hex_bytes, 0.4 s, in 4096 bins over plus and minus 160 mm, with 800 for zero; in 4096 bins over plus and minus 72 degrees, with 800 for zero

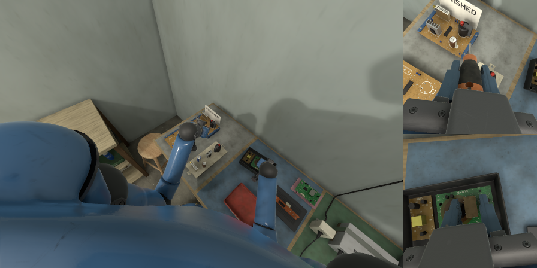R 390 772 307, 40 79 47, 76 0 -65, 32. L 19 595 441, 32 73 60, 89 0 -46, 33. Base. Camera 1622, 0 83 56, 100 0 0

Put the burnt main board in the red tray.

7A98028AC7FE80680CA91800800800800800800C15800800800
